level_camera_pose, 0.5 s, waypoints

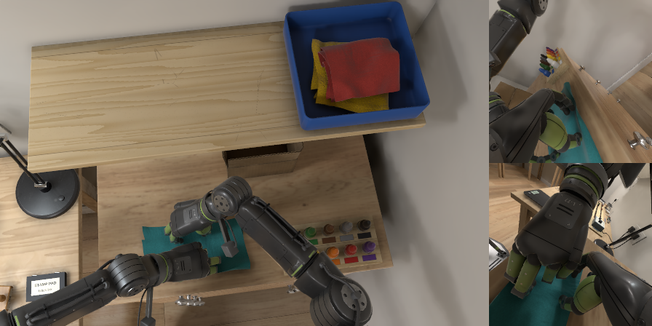R -114 1027 164, 1 100 -9, -99 0 -15, 43, tips 15 18 124, 24 75 125, 6 76 125, -10 41 66, -21 40 59. L -98 1027 91, 4 98 17, -99 6 -14, 43, tips 15 -17 124, 24 -76 125, 6 -75 125, -10 -40 66, -21 -39 59. Base. Camera 1044, 1 95 32, 100 -1 0
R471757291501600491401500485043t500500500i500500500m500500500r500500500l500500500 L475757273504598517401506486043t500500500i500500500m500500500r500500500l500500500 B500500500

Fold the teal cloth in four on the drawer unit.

R472758291502600490401500486027t500508500i500490500m500491500 L475757273503598517401506486035t500499500i500508500m500509500r500500501
